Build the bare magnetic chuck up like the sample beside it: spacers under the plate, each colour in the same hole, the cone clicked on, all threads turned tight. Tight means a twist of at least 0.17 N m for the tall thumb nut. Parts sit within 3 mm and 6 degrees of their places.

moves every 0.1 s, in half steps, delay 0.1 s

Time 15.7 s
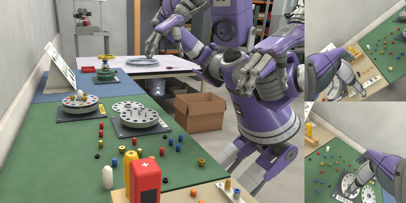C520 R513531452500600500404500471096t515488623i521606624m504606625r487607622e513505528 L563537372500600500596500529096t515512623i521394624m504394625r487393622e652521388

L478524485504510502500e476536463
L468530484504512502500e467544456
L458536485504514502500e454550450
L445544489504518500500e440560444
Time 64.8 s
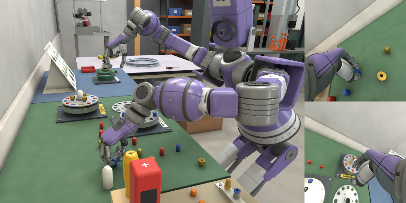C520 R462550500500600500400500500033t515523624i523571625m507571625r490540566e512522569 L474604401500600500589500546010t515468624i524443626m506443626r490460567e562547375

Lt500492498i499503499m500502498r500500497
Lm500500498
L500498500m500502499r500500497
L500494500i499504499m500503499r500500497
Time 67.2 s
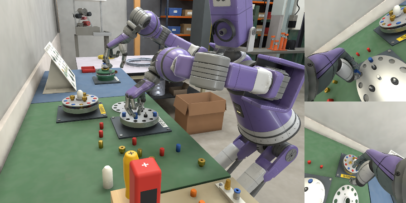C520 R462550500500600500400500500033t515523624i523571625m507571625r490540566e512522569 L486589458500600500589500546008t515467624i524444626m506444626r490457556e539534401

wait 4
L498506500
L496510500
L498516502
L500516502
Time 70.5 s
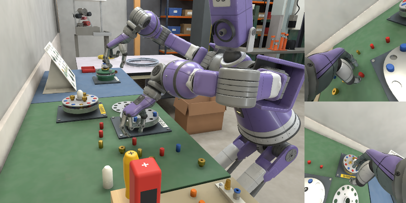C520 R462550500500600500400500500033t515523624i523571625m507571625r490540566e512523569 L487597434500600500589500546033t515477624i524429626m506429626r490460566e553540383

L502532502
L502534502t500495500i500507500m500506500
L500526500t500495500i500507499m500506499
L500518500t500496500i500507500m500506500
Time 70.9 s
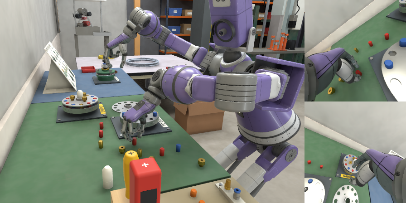C520 R462550500500600500400500500033t515523624i523571625m507571625r490540566e512523569 L487602434500600500589499546021t515472624i524437626m506436626r490460566e552542384

L500510500t500496500i500506500m500506500
Lt500495500i500506500m500505500
Lt500495500i500507500m500506500
Lt500498499i499502499m500502499
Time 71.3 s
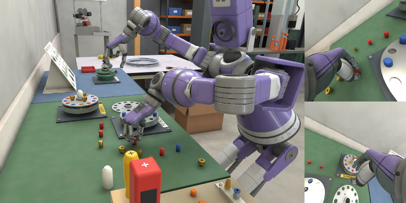C520 R462550500500600500400500500033t515523624i523571625m507571625r490540566e512523569 L487604434500600500589500546010t515468625i524444626m506442626r490460566e552544384

Lt500494498i499503498m500503498r500500499
Lt501490497i498503498m499504497r500500497
Lt501490497
Lr500500497
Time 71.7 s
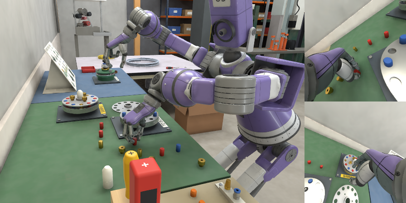C520 R462550500500600500400500500033t515523624i523571625m507571625r490540566e512523569 L487604434500600500589500546008t515467624i524444626m506443625r490460564e552544384

Li499505498m500504498r500500497
L500498500t500493498
L500494500r500500497
L500486500e500484502
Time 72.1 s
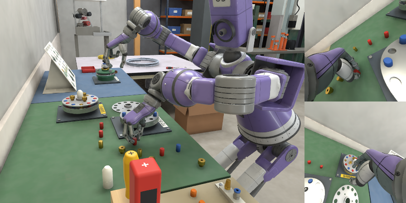C520 R462550500500600500400500500033t515523624i523571625m507571625r490540566e512523569 L487604434500600500589500546008t515466624i524445625m506443625r490460561e552544384

L501474504r500499497
L511456524
L523444545
L532448564i499504499r500499498
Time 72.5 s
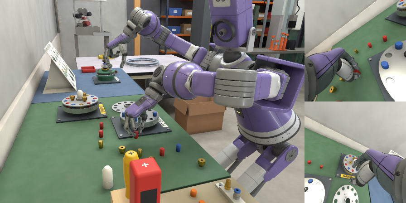C520 R462550500500600500400500500033t515523624i523571625m507571625r490540566e512523569 L488597437500600500589500546008t515466624i524445625m506443625r490459558e551540384

L538460579
L542468584e463468554
L540474582e465468556
L535492571500500500500
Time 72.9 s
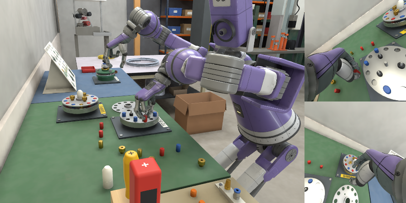C520 R462550500500600500400500500033t515523624i523571625m507571625r490540566e512522569 L497588454500600500589500546008t515466624i524445626m506443625r490458556e545534393

L529510558
L516512534
L505506511
hold
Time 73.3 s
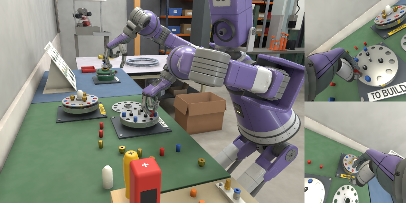C520 R462550500500600500400500500033t515523624i523571625m507571625r490540566e512522569 L502589464500600500589500546008t515466624i524445626m506443625r490458556e539532402

L500500498
hold
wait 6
L500504502
L500510502
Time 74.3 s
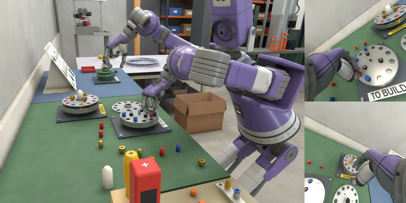C520 R462550500500600500400500500033t515523624i523571625m507571625r490540566e512522569 L502589464500600500589500546008t515466624i524445626m506443625r490458556e539532402

L500514502
L500516502
L500516500
L500516500
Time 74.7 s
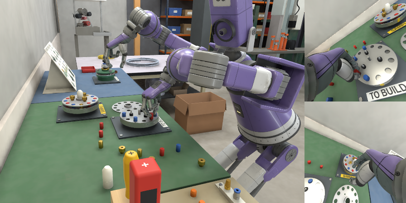C520 R462550500500600500400500500033t515523624i523571625m507571625r490540566e512522569 L502592464500600500589500546008t515466624i524445626m506443625r490458556e539534402

L500510500
hold
hold
Lt500494498i499503499m500503499r500499500
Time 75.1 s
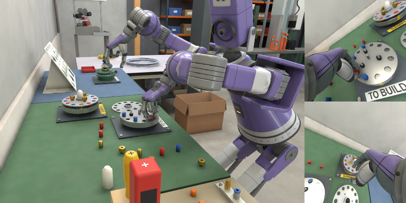C520 R462550500500600500400500500033t515523624i523571625m507571625r490540566e512522569 L502594464500600500589500546008t515466624i524445626m506443625r490458556e538535402

L500500500500502500500t500498500i500501500m500501500
L500498500t500501500i500499500m500499500r500501500
L500494500t500501500i500499500m500499500r500501500
L500478500t500502500i500498500m500498500
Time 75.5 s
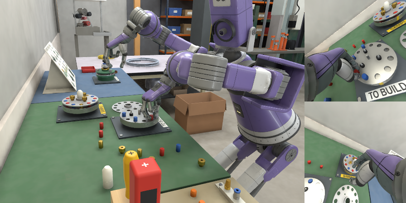C520 R462550500500600500400500500033t515523624i523571625m507571625r490540566e512522569 L502594464500600500589500545010t515468625i524444626m506442626r490458556e538535402

L499464494500502500500t500502500i500497500m500497500
L494468465500512500500t500505500i500493500m500494500r500500502e531484460
L486482432500524500500t500510500i500487500m500490500r500501505e556494426
L483496411500530500500t500507500r500502506
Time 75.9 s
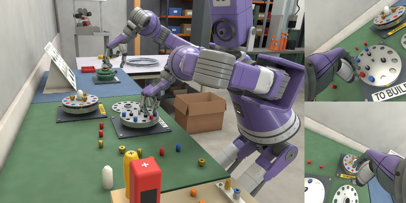C520 R462550500500600500400500500033t515523624i523571625m507571625r490540566e512522569 L501588461500600500591500542016t515470625i524440626m506438626r490458556e541532398

L484508403500534500500r500501506
L482512401500534500500r500500505
L482512401500534500500
L482510399500534500500r500500502e588526440
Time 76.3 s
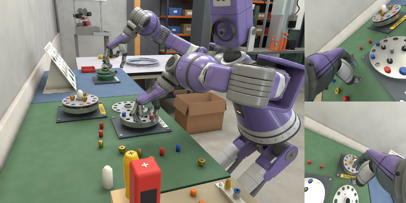C520 R462550500500600500400500500033t515523624i523571625m507571625r490540566e512522569 L497589439500600500599500516033t515477624i524429626m506430626r490460565e558537379

L481510397500536500500e582518454
L482510401500536502500
L480512399500534502500
L481512397500534500500
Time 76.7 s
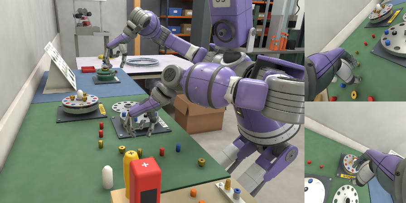C520 R462550500500600500400500500033t515523624i523571625m507571625r490540566e512523569 L493591420500600500600500493033t515477624i524429626m506430626r490460566e575542369

L482512401500536500500
L485518411500532502500
L486524420498528502500e506514497
L492516453498516500500
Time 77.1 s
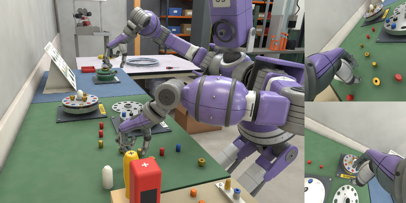C520 R462550500500600500400500500033t515523624i523571625m507571625r490540566e512523569 L489595397500600501594500466033t515477624i524429626m506430626r490460566e583547366

L496506485498506500500
hold
hold
hold
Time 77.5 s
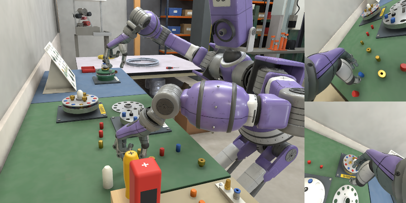C520 R462550500500600500400500500033t515523624i523571625m507571625r490540566e512523569 L488597393500600500592500462033t515477624i524429626m506430626r490460566e582548366

L500516500t500496500i500505500m500503500
L500530502t500494500i500507500m500506500
L500534502i500508500
L500528500t500495500i500508500m500506500
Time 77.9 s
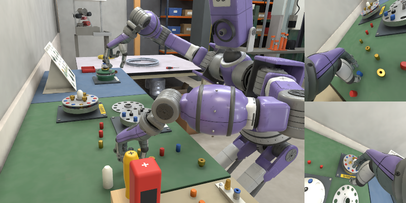C520 R462550500500600500400500500033t515523624i523571625m507571625r490540566e512523569 L488601393500600500592500462024t515473625i524434626m506434626r490460566e582549366

L500518500t500495500i500508500m500506500
L500510500i500508499m500506500
Lt500495500i500508499m500506500
Lt500497500i500504500m500506500
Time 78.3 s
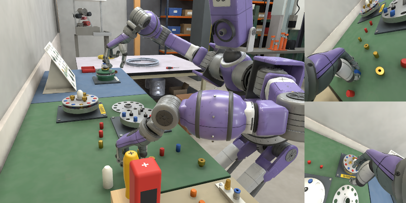C520 R462550500500600500400500500033t515523624i523571625m507571625r490540566e512522569 L488604393500600500592500462011t515468625i524443626m506441626r490460566e582550366

Lt500500499i499501500m500506500
Lt501495498i499503498m500502498
Lt501490497i499505498m500503497r500500497
Lt501490498i499503499m500501498
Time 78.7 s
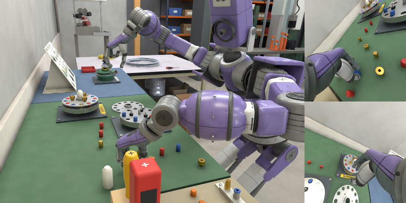C520 R462550500500600500400500500033t515523624i523571625m507571625r490540566e512522569 L488604393500600500592500462009t515469624i524446626m506444626r490460566e582550366

Lt500492498i499503499r500500497
Lr500500497
L500498500i499504498m500503498
L500496500
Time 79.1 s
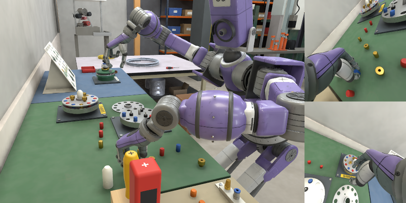C520 R462550500500600500400500500033t515523624i523571625m507571625r490540566e512522569 L488604393500600500592500462008t515467624i524445626m506443626r490460561e582550366

L500486500t501494499r500499498
L501474504
L504458529500502500500
L505450555500504500500e492474503
